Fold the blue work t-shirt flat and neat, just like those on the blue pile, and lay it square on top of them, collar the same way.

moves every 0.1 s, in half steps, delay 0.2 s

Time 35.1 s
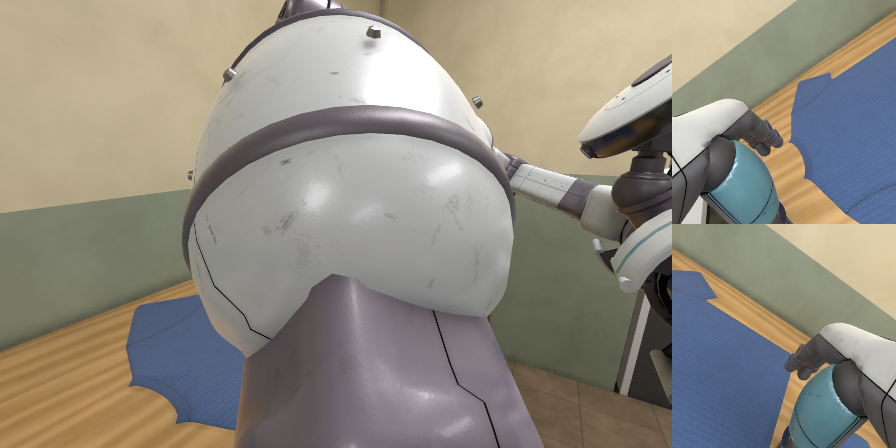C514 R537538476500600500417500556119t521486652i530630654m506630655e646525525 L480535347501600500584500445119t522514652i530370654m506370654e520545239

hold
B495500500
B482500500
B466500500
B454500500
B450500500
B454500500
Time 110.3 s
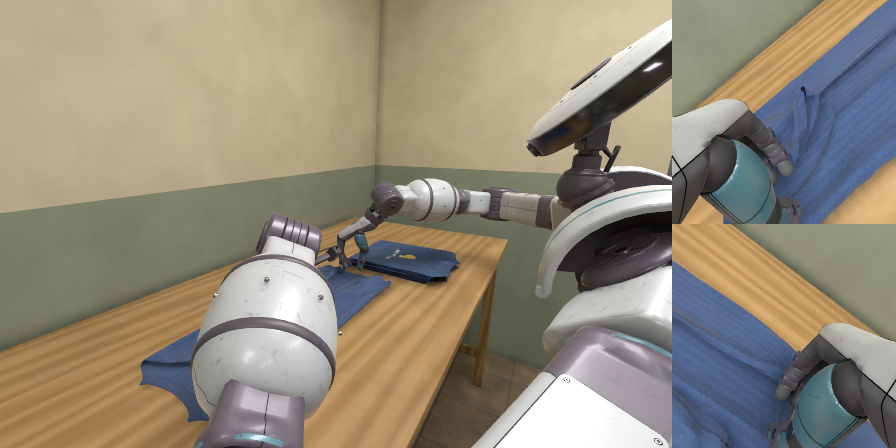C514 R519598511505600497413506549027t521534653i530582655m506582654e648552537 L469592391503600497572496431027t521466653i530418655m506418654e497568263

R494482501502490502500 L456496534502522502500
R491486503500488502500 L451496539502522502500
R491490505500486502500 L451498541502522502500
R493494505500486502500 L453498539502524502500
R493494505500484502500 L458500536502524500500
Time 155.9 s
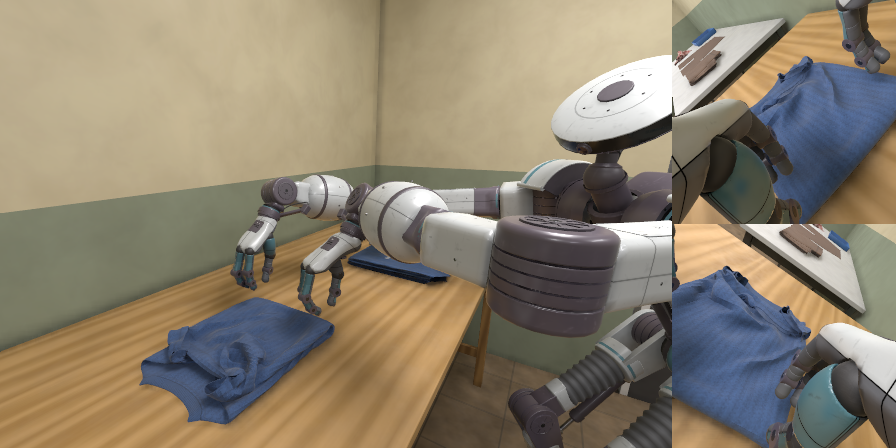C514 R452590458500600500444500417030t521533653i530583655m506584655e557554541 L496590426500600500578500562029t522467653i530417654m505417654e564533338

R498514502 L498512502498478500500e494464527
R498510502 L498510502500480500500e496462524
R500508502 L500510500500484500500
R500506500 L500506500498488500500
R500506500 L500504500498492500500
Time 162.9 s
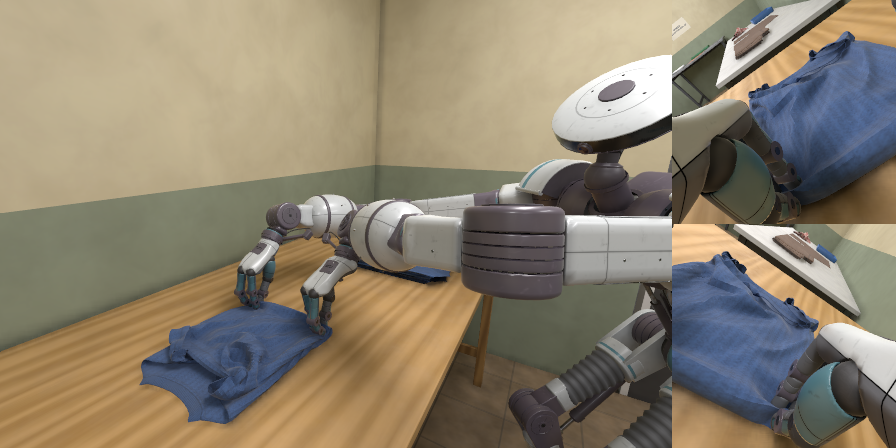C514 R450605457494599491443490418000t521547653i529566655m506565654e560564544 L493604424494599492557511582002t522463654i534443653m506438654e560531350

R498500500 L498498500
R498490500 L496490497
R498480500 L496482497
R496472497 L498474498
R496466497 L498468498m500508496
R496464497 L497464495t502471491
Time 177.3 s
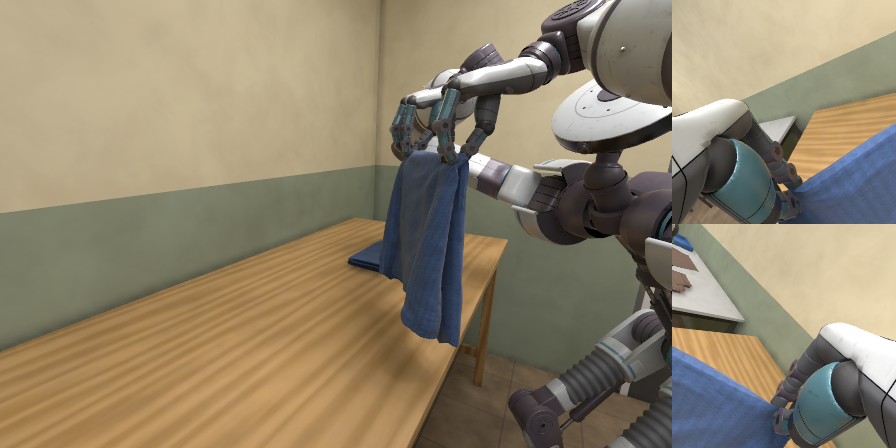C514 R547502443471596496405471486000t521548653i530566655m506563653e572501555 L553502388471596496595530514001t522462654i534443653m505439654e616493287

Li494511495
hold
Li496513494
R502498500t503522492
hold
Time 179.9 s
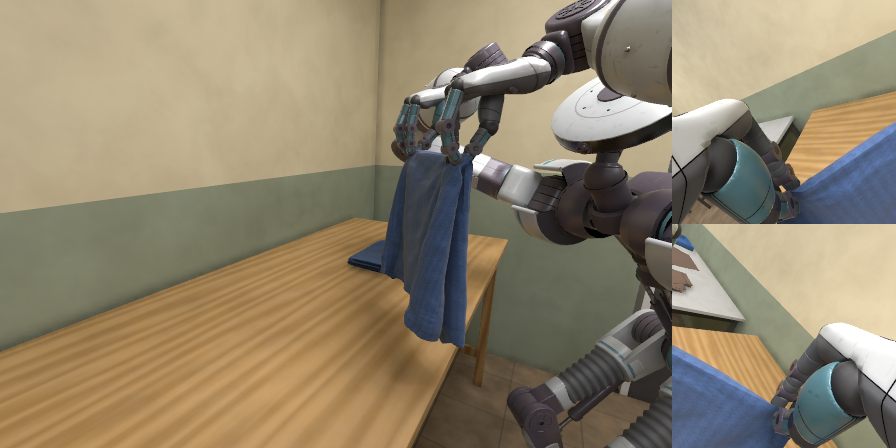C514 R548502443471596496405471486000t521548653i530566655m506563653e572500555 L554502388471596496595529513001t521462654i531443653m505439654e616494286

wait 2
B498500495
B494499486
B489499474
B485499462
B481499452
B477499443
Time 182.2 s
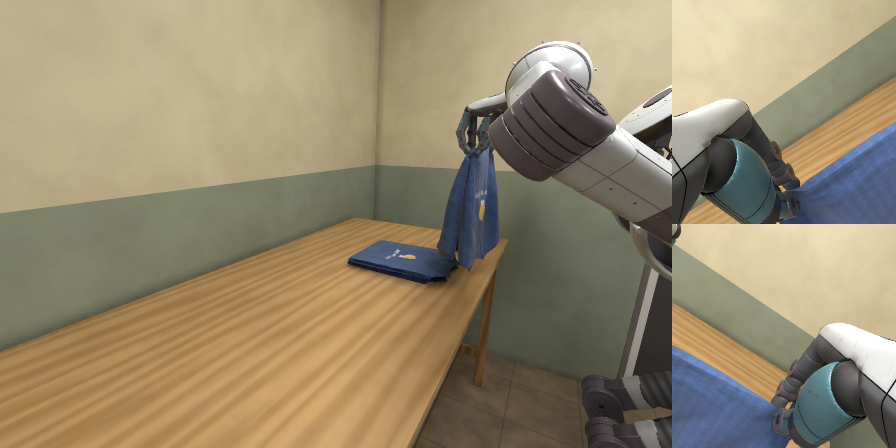C514 R631502532475596516420471553000t521548653i530566655m506563653e724500600 L599502488476596516579529447000t522462654i531442653m505440654e578493370

hold
hold
hold
hold
hold
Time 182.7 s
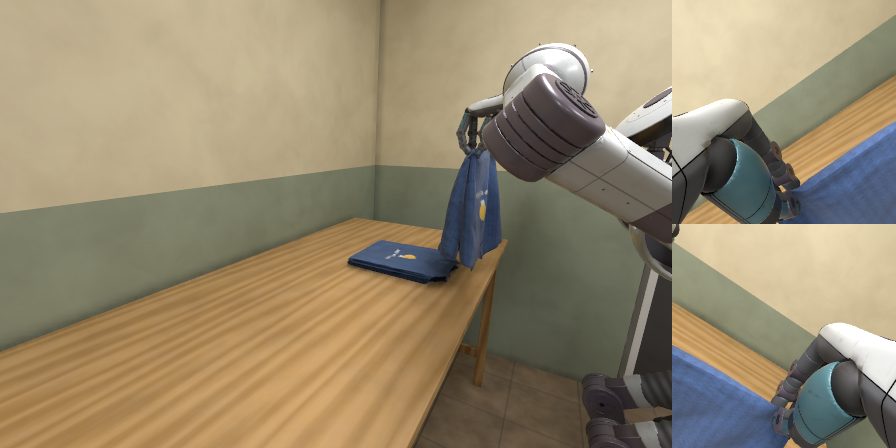C514 R632502533477596516421472554000t521548653i530566655m506563653e725499600 L599502489476596517579529446000t522462654i531442653m505440654e577494372

hold
hold
R500500500
hold
hold
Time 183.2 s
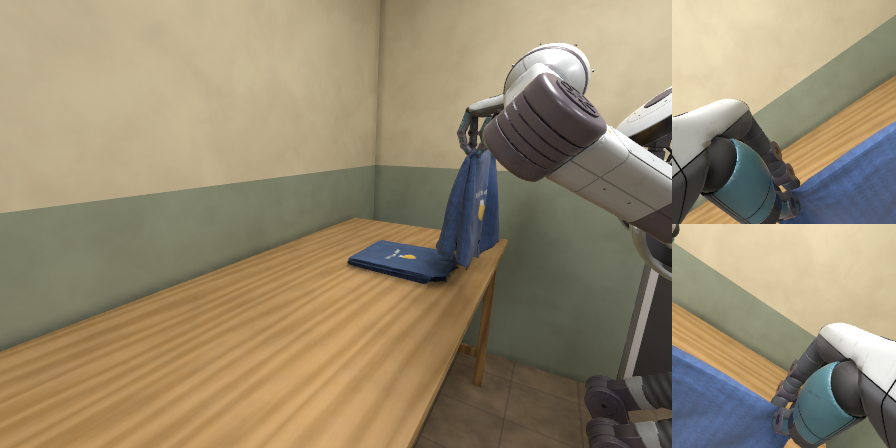C514 R633502533477596516421471554000t521548653i530566655m506563653e726499600 L600502490476596517579529446000t522462654i531442653m505440654e577494372

hold
hold
hold
hold
hold
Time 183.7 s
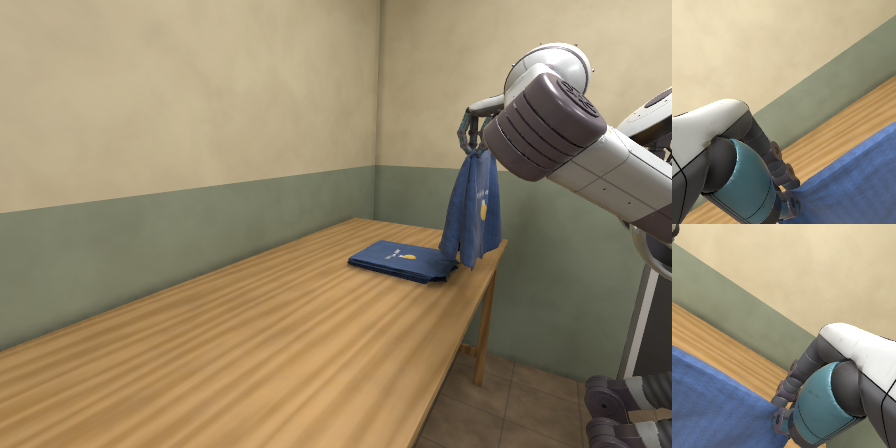C514 R633502533477596516421471554000t521548653i530566655m506563653e726499600 L600502489476596517579529446000t522462654i531442653m505440654e577494372

hold
hold
hold
hold
hold
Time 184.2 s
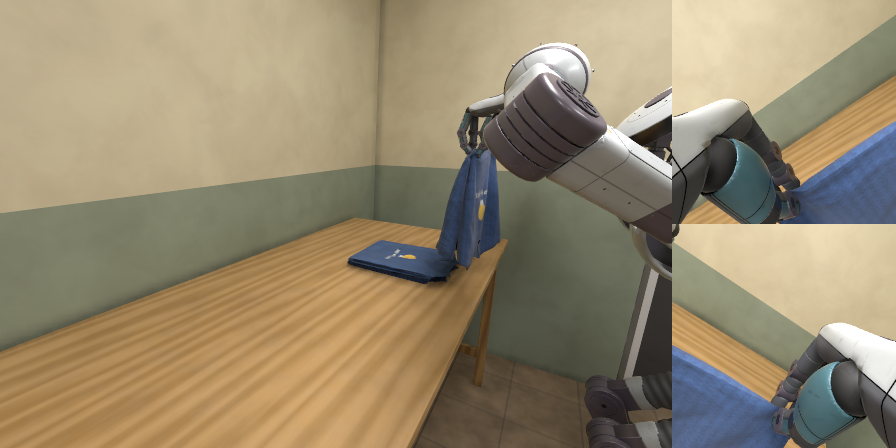C514 R633502533477596516421471554000t521548653i530566655m506563653e726499600 L600502489476596517579529446000t522462654i531442653m505440654e577494372

hold
hold
hold
hold
hold
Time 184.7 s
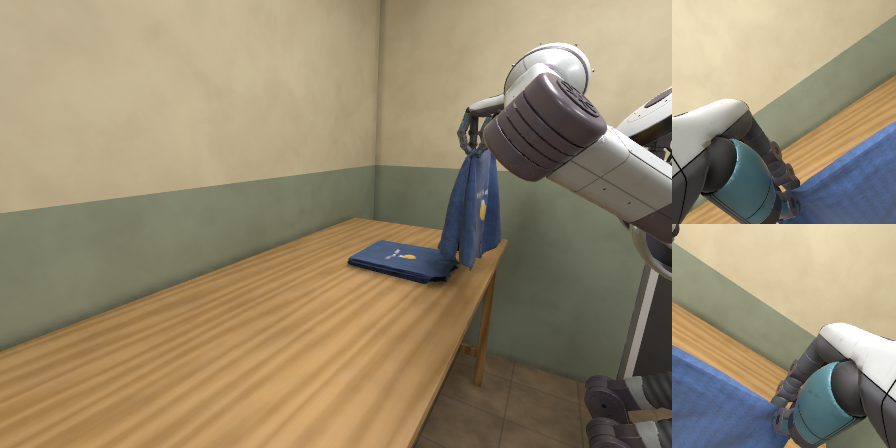C514 R633502533477596516421471554000t521548653i530566655m506563653e726499600 L600502489476596517579529446000t522462654i531442653m505440654e577494372

hold
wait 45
R503506496 L503506496
R505514495 L507512493498498500500
R505518493498498500500 L507516491498498498500
R503520492498498498500 L506518491
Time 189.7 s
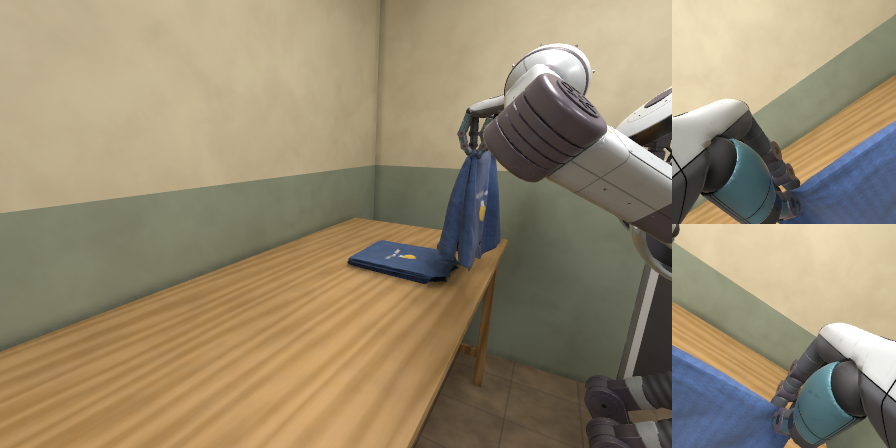C514 R633503533476596516421471554000t521548653i530566655m506563653e726500600 L600503489476596516579529446000t522462654i531442653m505440654e577494372

R503522494 L504522490498500498500
R501524494498500498500 L501524492497498495500
R501524494497500495500 L501526494
R499524496497498495500 L501526496498500498500
R494526499 L496526497498500498500
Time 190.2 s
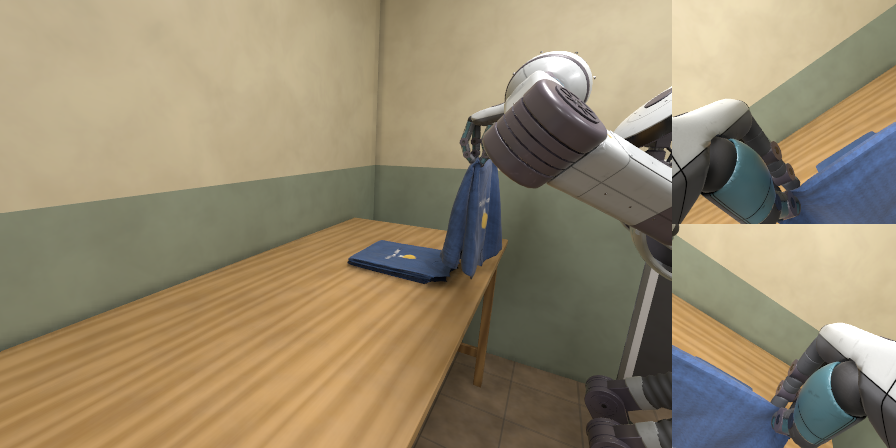C514 R634509531478596515420473554000t521548653i530566655m506563653e725502600 L602509487478597514580526447000t522462654i531442653m505440654e577496371

R490526500498500498500 L492524499497500495500
R483526507497500495500 L483524505497500495500e497512495
R474524512 L474526512497500495500e496512497
R471522518499500496500 L471524516
R471520518499500496500e493512503 L473520518498500498500
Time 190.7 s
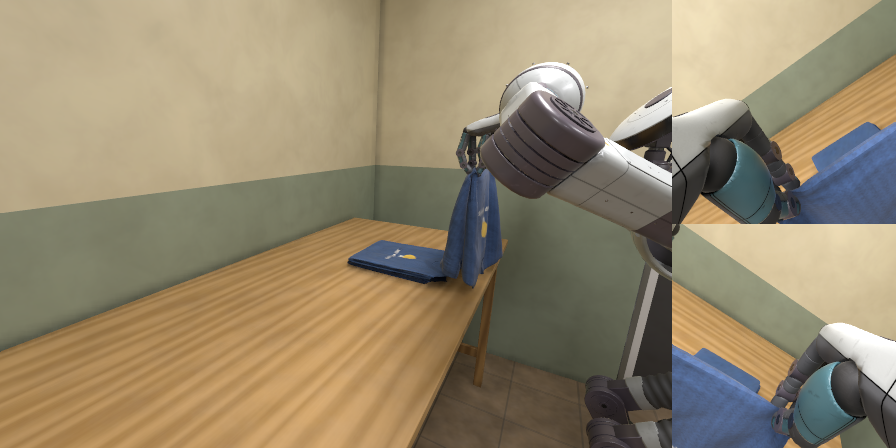C514 R631516532481598512419478554000t521548653i530566655m506563653e724506601 L599516487481597512581522446000t522462654i531442653m505441654e576499369

R471518520496498497500e500512502 L471516518499498496500
R471514520496500497500 L471514520497498495500
R468512521497500495500 L470512522497500495500
R466510523 L468512523
R468512521498500498500 L466512521499500496500
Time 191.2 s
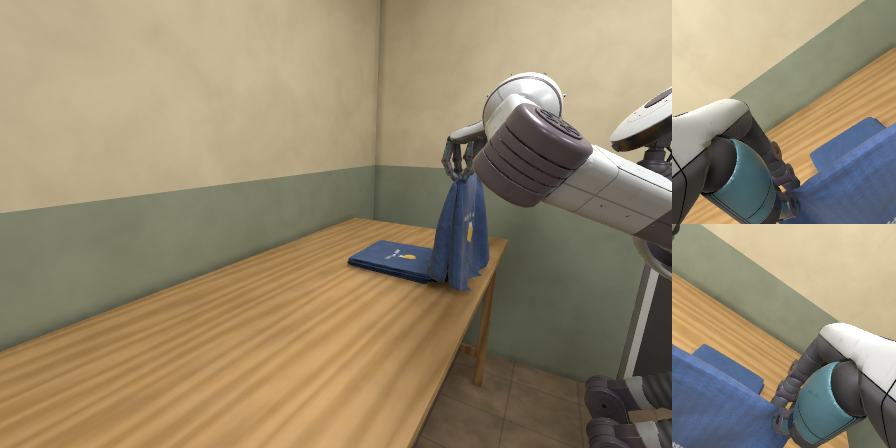C514 R623521536485598510418482554000t521548653i530566655m506563653e722510602 L591521492485598509583518446000t522462654i531442653m505441654e574503371

R468512521497500495500 L469512519497500495500
R470510522497500495500 L471512520497500495500e496504510
R473512520498500498500 L471512520
R473514518498500498500 L473512518498500498500
R475516516497500495500e492504499 L477516517497500495500
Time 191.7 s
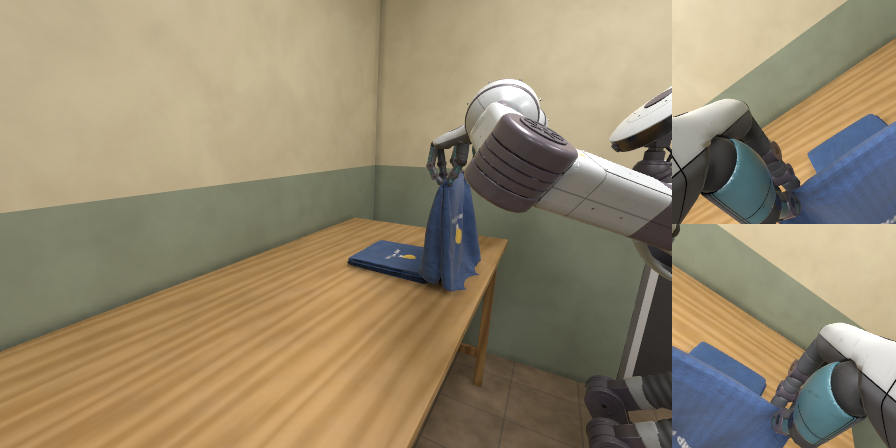C514 R614524542490599507417487554000t521548653i530566655m506563653e718513602 L583525498489599507583512446000t522462654i531442653m505441654e572506375

R477516515497500495500 L477516517497500495500
R479514515497500495500 L479514515499500496500
R480514513 L480514511499500496500
R482514511498500498500 L482514511499500496500
R484514510498500498500 L484514510498500498500
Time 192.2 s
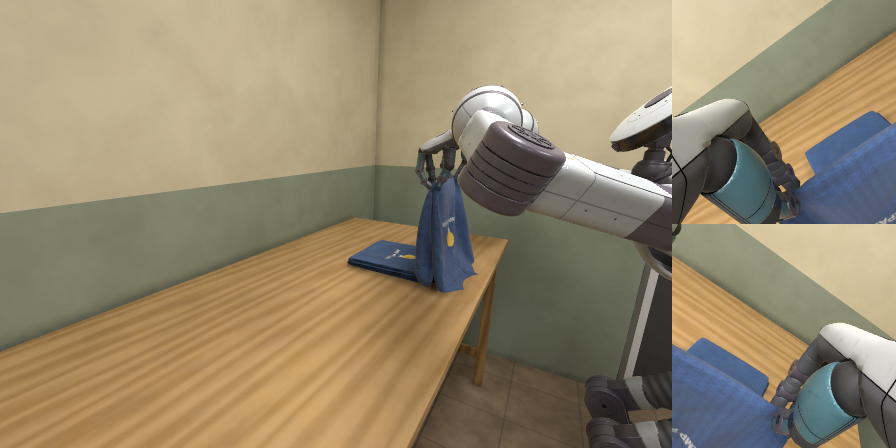C514 R608529547494600504417493555000t521548653i530566655m506563653e715515602 L576529502494600504584508446000t522462654i531442653m505441654e571508378

R486512510498500498500 L486512510498500498500
R489510508498500498500 L489510508498500498500
R491508507498500498500 L491508507498500498500
R493504503 L495506503
hold
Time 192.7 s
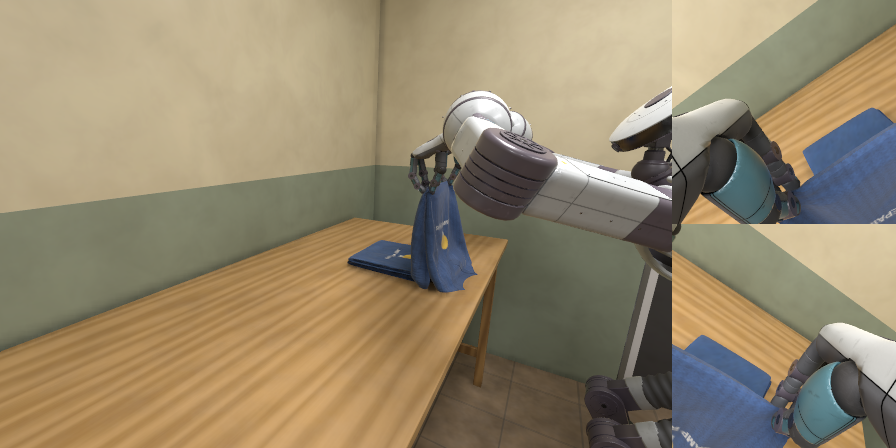C514 R604532549497600502416496555000t521548653i530566655m506563653e713517602 L572532504497600502584504446000t522462654i531442653m505441654e570510381

hold
R502500500
hold
hold
R498500500
R498502502 L498498500
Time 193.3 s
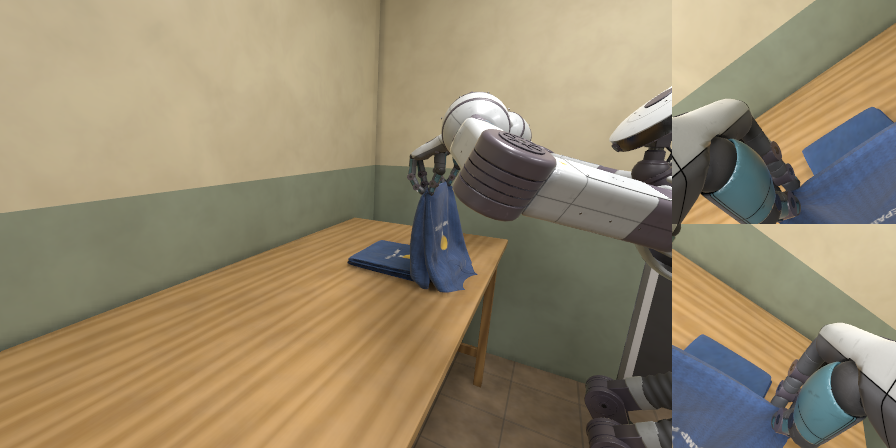C514 R604533549497600502416496555000t521548653i530566655m506563653e713518602 L572533505497600502584504446000t522462654i531442653m505441654e570511381

hold
hold
hold
hold
hold
hold
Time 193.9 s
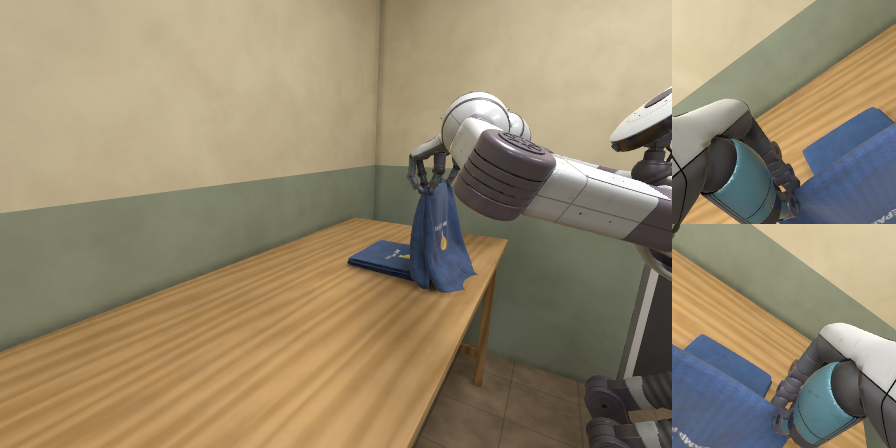C514 R603533550497600502416496555000t521548653i530566655m506563653e713518602 L572532505497600502584504446000t522462654i531442653m505441654e570511381

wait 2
R499496504498498498500 L501500504498500498500
R498492510 L501498508
R497492516 L500494514498500498500
R497492518498500498500 L497492518e501486516
R497494520 L495494519498500498500
R495494519498500498500 L495494519498500498500
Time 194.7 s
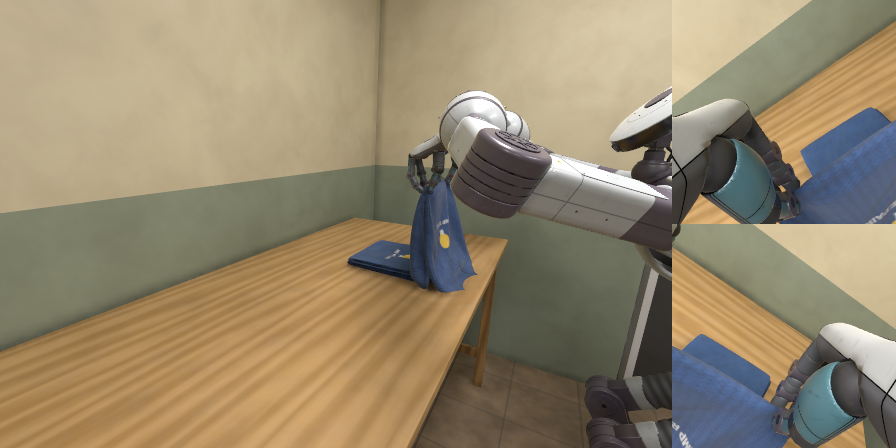C514 R603532552498600501416498554000t521548653i530566655m506563653e713518602 L572532507498600501584502446000t522462654i531442653m505441654e570510383

R491496519499500496500e498492498 L491498519498500498500
R487500518499500496500 L489500518496500497500
R487500518498500498500 L487502516497500495500
R487500518496500497500 L485500516499500496500
R486502514 L486502514498500498500
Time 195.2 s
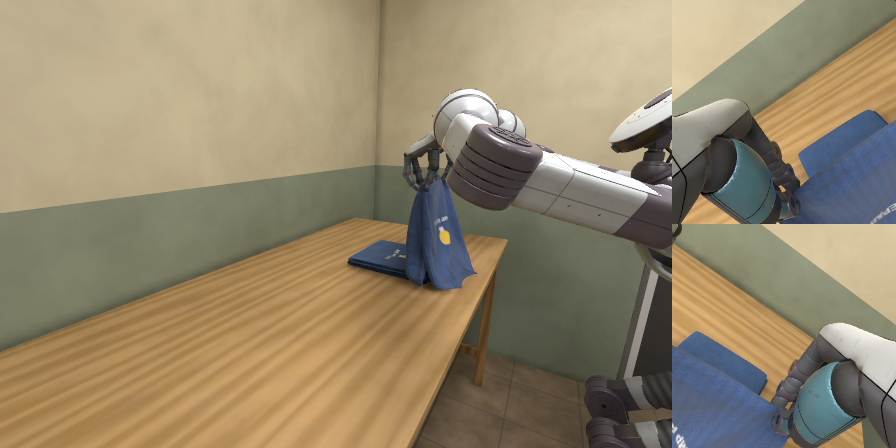C514 R601531557501600499416502554000t521548653i530566655m506563653e713517602 L570531512501600499584498446000t522462654i531442653m505441654e569508389

R486504512498500498500 L486504514498500498500
R488504510499500496500 L488504510498500498500
R491504509 L491504509
R493502503 L495502503
L498500500500500500500
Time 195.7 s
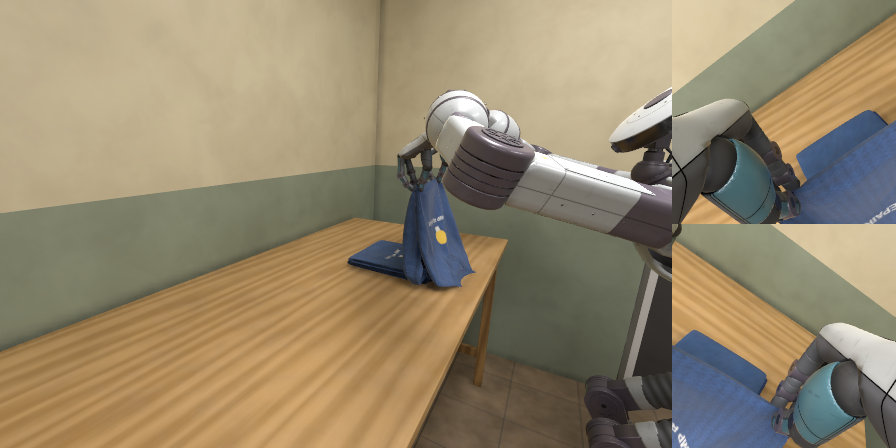C514 R597532561505600497416505554000t521548653i530566655m506563653e711518601 L566532515504600497584495446000t522462654i531442653m505441654e569509393

hold
hold
hold
hold
hold
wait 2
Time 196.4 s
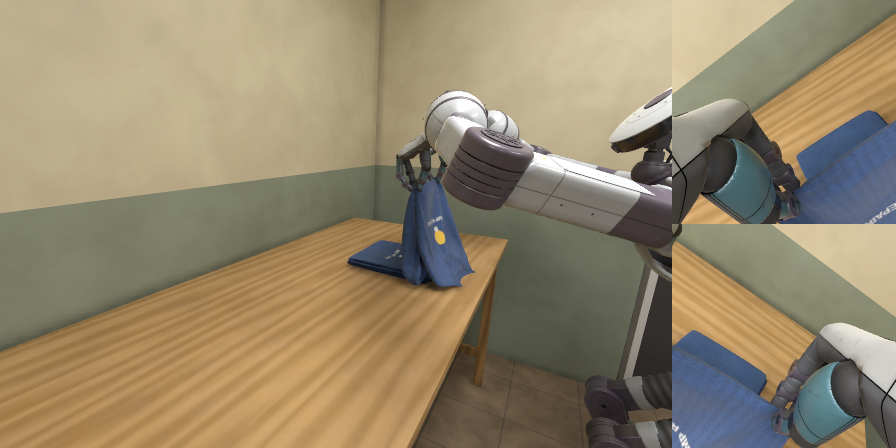C514 R597532561504600497416505554000t521548653i530566655m506563653e710518601 L566532516504600497584495446000t522462654i531442653m505441654e569509394

hold
R507494497 L507492497
R513488494502502502500 L511486492502500500500
R518482489503502505500 L518480489504500503500
R523478485503500505500 L523478485503500505500e504486485
R525474484503500507500 L525476484503500507500e506480485
R527474484503500507500 L527476484505500507500
R529474482505500505500 L527474482505500505500
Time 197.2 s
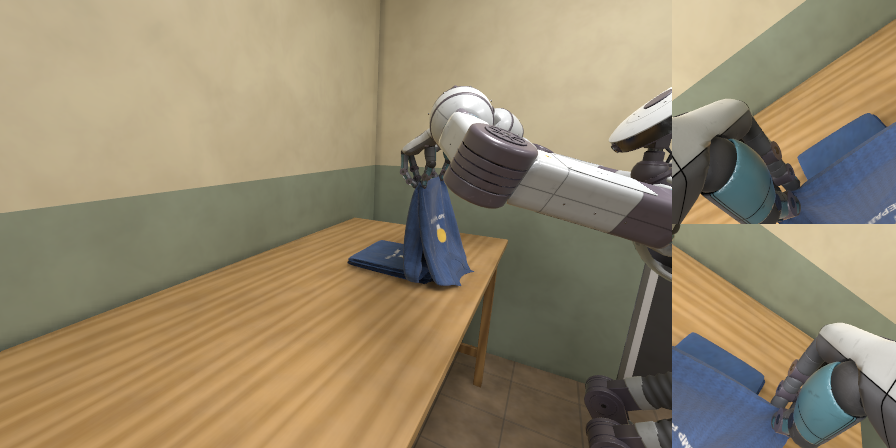C514 R600529559502600499416502554000t521548653i530566655m506563653e712517601 L569528513502600499584498446000t522462654i531442653m505441654e569507391

R531472481505500505500 L530472478503500505500
R532470477505500507500e520482501 L532470477503500507500
R534468475505500507500e522480501 L534468477505500509500
R538468476505500507500e522482501 L538468476505500507500
R538470476505500507500e522484501 L539470474505500507500
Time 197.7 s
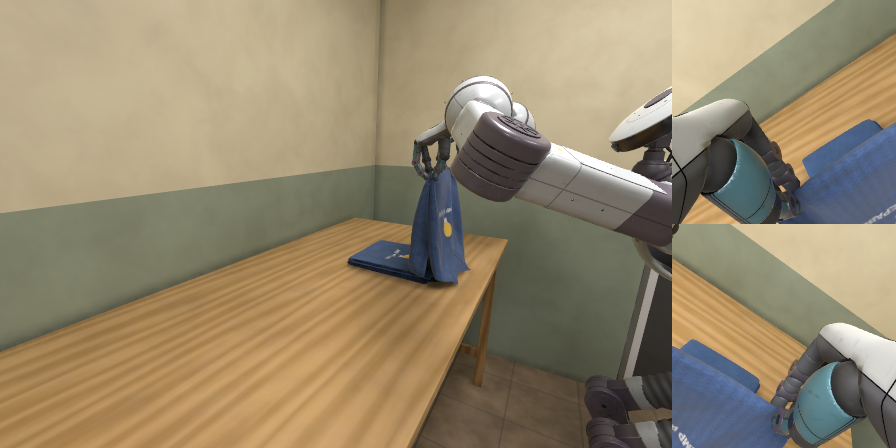C514 R608521554495600504416494554000t521548653i530566655m506563653e717513602 L577521508496600503584505446000t522462654i531442653m505441654e571503387

R536470475503500507500 L536470475505500507500
R536472475503500507500 L534472475503500507500
R534472477505500507500 L534474477503500507500e509480483
R534476477505500507500 L534476477503502507500e511478483
R532478477503500505500 L532476477503500507500
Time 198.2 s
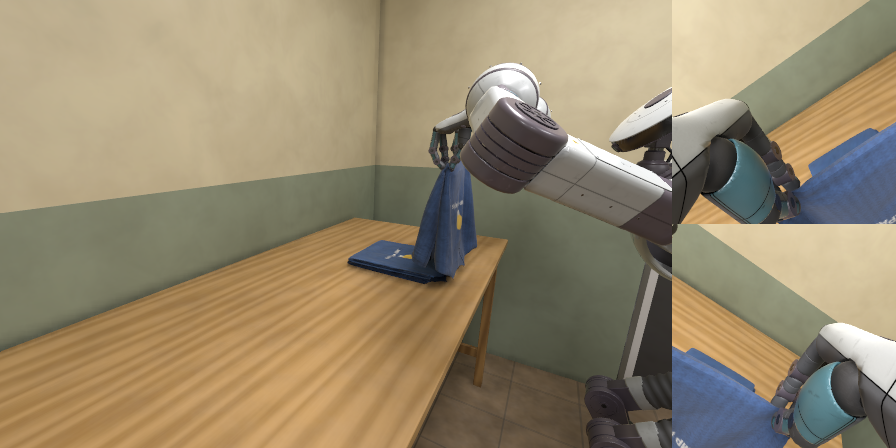C514 R618513547487599508417485554000t521548653i530566655m506563653e723509602 L586513502488599508583514447000t522462654i531442653m505441654e573499382

R529478480503500505500 L530478478503500505500
R527482482503500505500 L527482482503500505500
R523486483 L523486483
R520488487502500502500 L518488487502500502500
R516488490 L514490490502500502500
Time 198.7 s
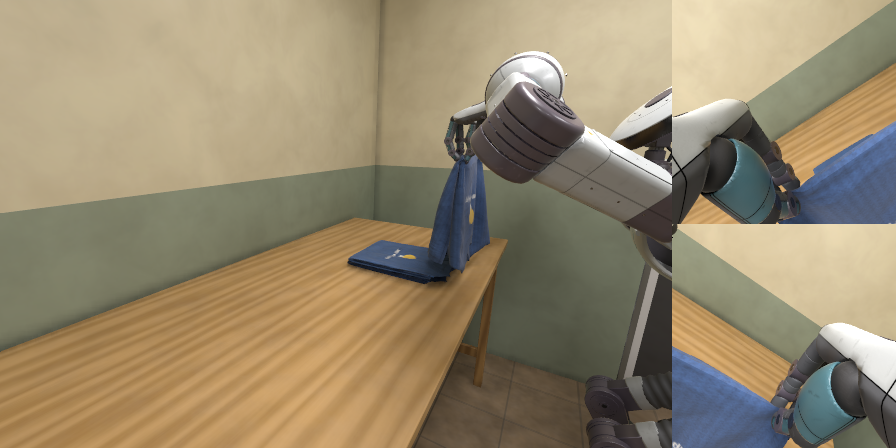C514 R626507541482598512418478553000t521548653i530566655m506563653e726505602 L595507496482598512582522447000t522462654i531442653m505441654e575495379

R509494493502500502500 L509494493
hold
hold
hold
hold
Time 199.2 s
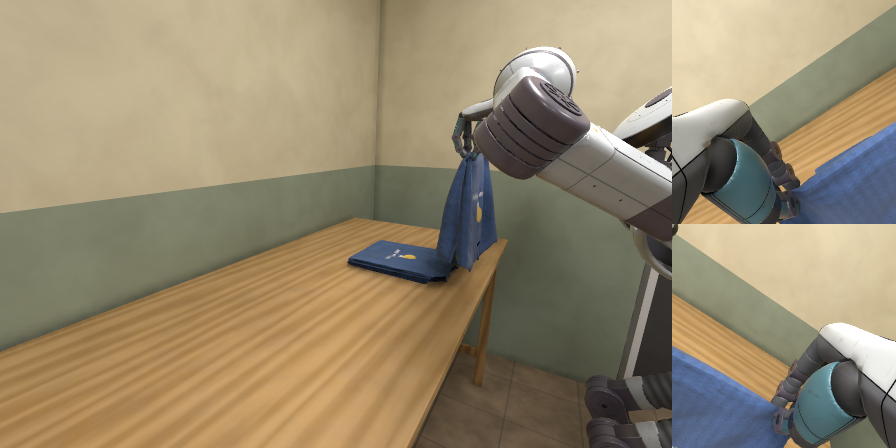C514 R630505539479597513419475553000t521548653i530566655m506563653e727504601 L598505494481597513582523448000t522462654i531442653m505440654e576493378

R500498500 L500498500
hold
hold
hold
hold
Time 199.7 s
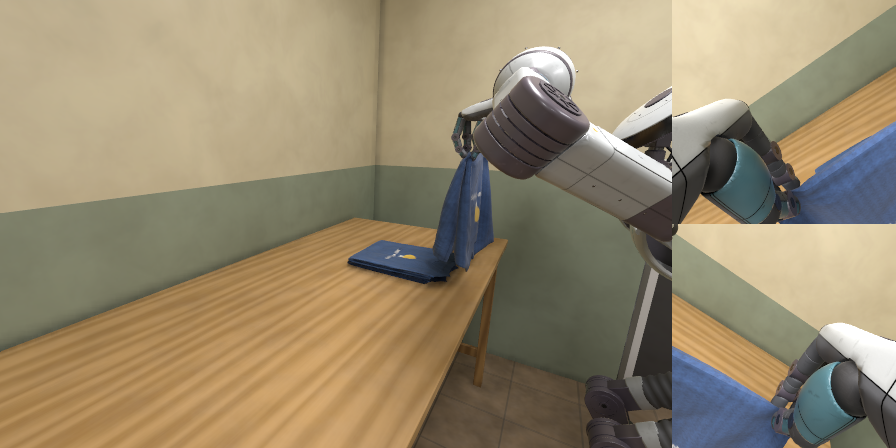C514 R629505539480597513419476553000t521548653i530566655m506563653e727504601 L598505494481597513582523448000t522462654i531442653m505440654e576493378

hold
hold
hold
hold
L500500500500500502500
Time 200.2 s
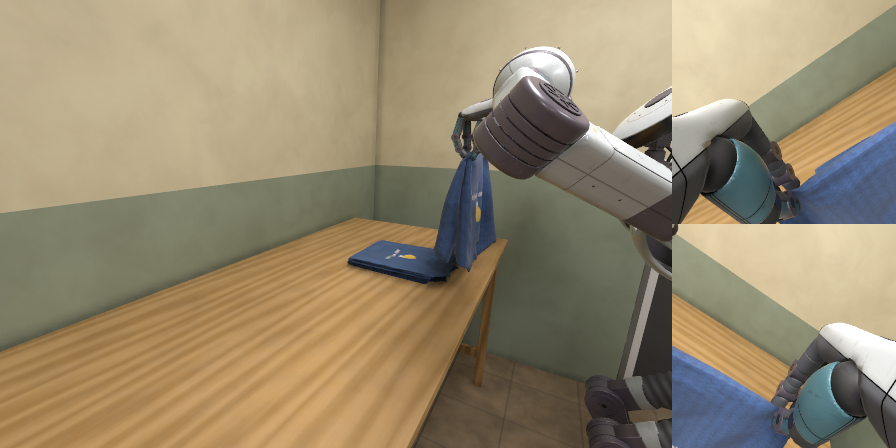C514 R629505539480597513419476553000t521548653i530566655m506563653e727504601 L598505494481597513582523448000t522462654i531442653m505440654e576493378

hold
hold
hold
hold
hold
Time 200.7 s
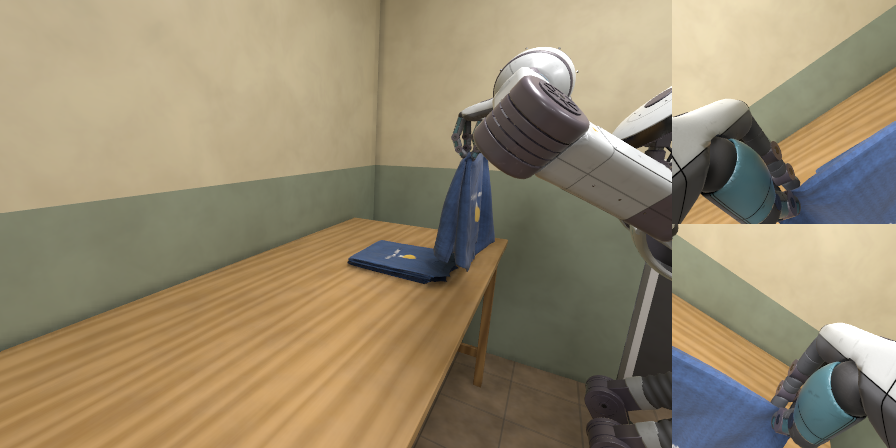C514 R629505539480597513419476553000t521548653i530566655m506563653e727504601 L598505494480597513582524448000t522462654i531442653m505440654e576493378

hold
hold
hold
hold
hold
hold
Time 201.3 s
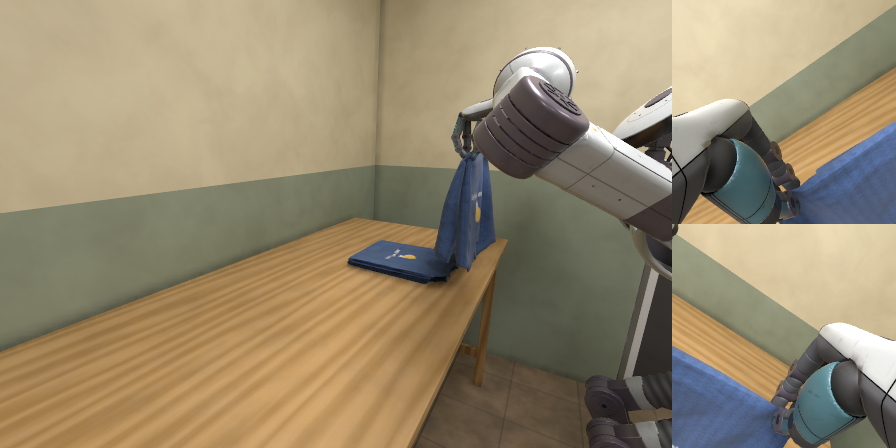C514 R629505539480597513419476553000t521548653i530566655m506563653e727504601 L598505494480597513582524448000t522462654i531442653m505440654e576493378

R500508500 L500510500
R500518502498498498500 L500520502500502502500
R497526504e512508504 L499526504
R495528505e508510503 L497526504500500498500e499508496
R495526505498500498500 L495526505
R491524507 L491524507498500498500
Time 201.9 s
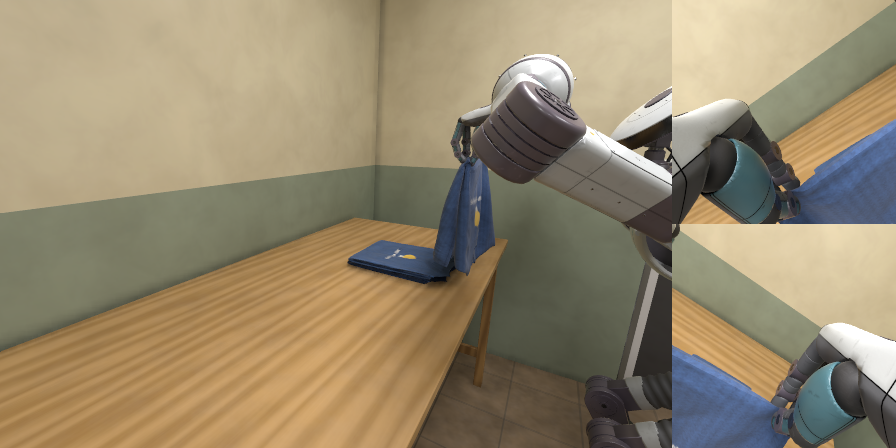C514 R629509540481597512418477552000t521548653i530566655m506563653e728505602 L598509495479597513581524447000t522462654i531442653m505440654e575495378

R482524513498500498500 L482524511497500495500
R475524518497500495500 L473524518497500495500
R466522523495500493500 L466522525497500495500
R459520526495500493500 L461522526495500493500
R459520528497500493500e484510499 L457520526495500493500e494512511
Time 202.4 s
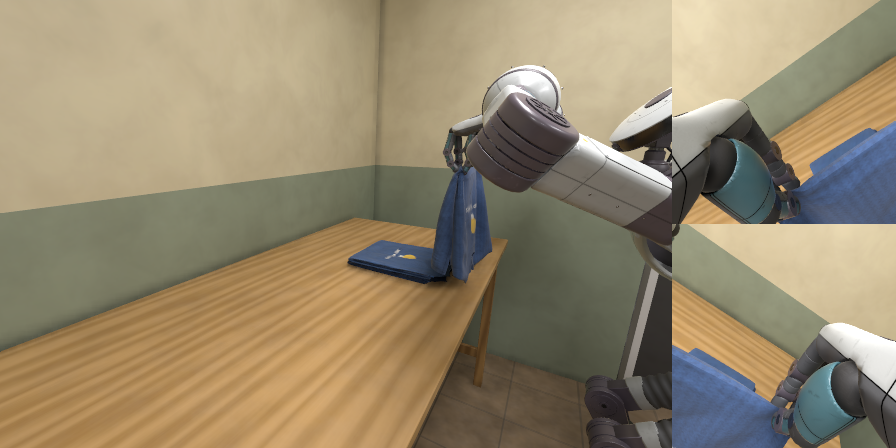C514 R624516543484598510417481553000t521548653i530566655m506563653e727510603 L593516498483598511582520447000t522462654i531442653m505440654e574499379

R459522528497500493500e484508499 L459520526497500493500e494512509
R459520526495500493500e482510499 L461520526497502493500e494514513
R459518526495500493500 L459520528495500493500e491516517
R459520528495502493500 L457520530495500493500e493512519
R459520528495500493500 L459520530495500493500
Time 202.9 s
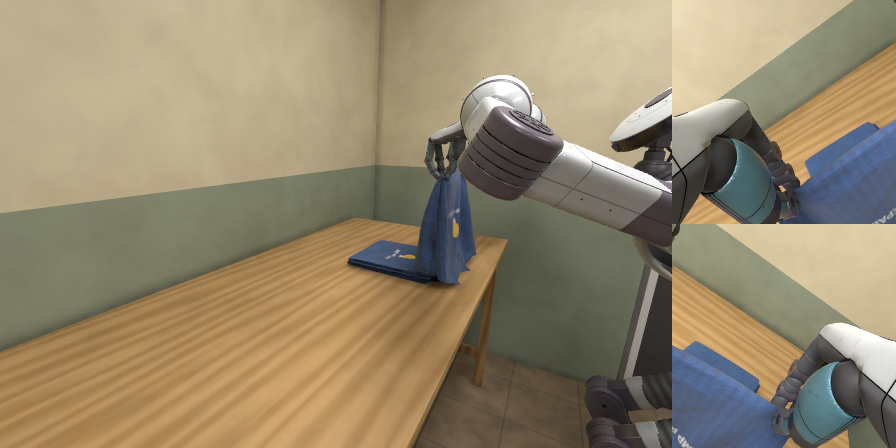C514 R613522550491599505416490553000t521548653i530566655m506563653e722513603 L582522505490599506583512446000t522462654i531442653m505441654e572503383

R459522528495500493500 L459520526495500491500
R461522526495500493500 L462522524495500491500
R464522525495500493500 L464524525495500493500
R464522523495500493500 L464522523497500493500
R466522521497500493500 L466522521497500493500e497506516
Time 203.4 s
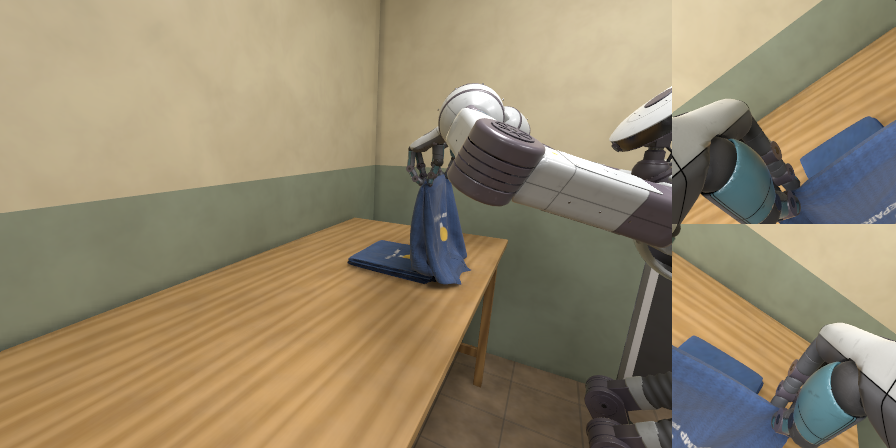C514 R603528557499600500416499554000t521548653i530566655m506563653e715516602 L572528512498600501584502446000t522462654i531442653m505441654e570506389

R469522519497500493500 L469522519495500493500
R471520518497500493500e483502495 L473518518495500493500
R475520518495500495500 L475520516497500493500
R477518515497500495500 L477518515497500495500
R480518513497502495500 L480518513497500495500
